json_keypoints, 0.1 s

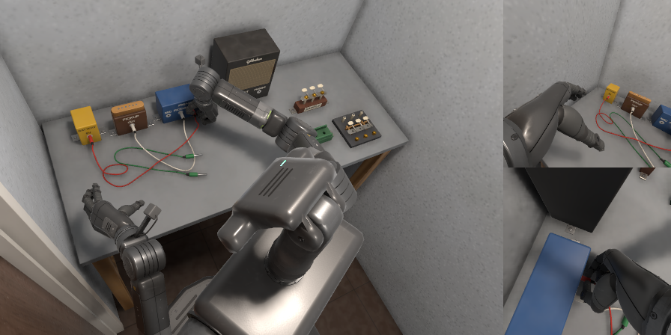R 524 -385 853, 49 31 -82, -47 -69 -54, 0, tips 16 36 106, 19 56 109, 6 46 63, -10 43 56, -22 42 51. L 423 14 977, 48 -63 -60, -87 -44 -23, 96, tips 15 12 123, 21 -106 124, 4 -106 125, -13 -107 122, -28 -104 102. Base. Camera 13 231 1854, 20 -50 -85, -79 -59 16
{"right": {"points": [464.9, -421.8, 950.8, 528.4, -377.9, 858.3, 518.8, -392.1, 847.2], "thumb": [16.3, 35.7, 106.2], "index": [18.5, 56.5, 108.9], "middle": [6.1, 45.6, 62.6], "ring": [-9.9, 42.9, 55.9], "little": [-21.7, 41.6, 50.7]}, "left": {"points": [364.7, 89.9, 1049.2, 372.7, -11.6, 963.2, 473.1, 39.7, 990.1], "thumb": [15.1, 12.0, 123.1], "index": [21.1, -105.7, 124.2], "middle": [4.0, -106.2, 125.3], "ring": [-12.5, -106.8, 121.6], "little": [-28.2, -104.4, 102.2]}, "base": [0.0, 0.0, 0.000]}

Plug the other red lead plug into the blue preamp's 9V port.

{"right": {"points": [465.3, -421.0, 950.1, 529.4, -376.1, 858.3, 518.5, -392.1, 845.8], "thumb": [16.8, 34.4, 106.0], "index": [18.5, 58.5, 107.9], "middle": [6.1, 45.2, 62.9], "ring": [-10.0, 43.1, 55.8], "little": [-21.0, 40.8, 51.2]}, "left": {"points": [364.9, 89.7, 1049.0, 372.8, -11.8, 963.0, 473.3, 39.5, 990.0]}, "base": [-0.1, 0.1, 0.000]}
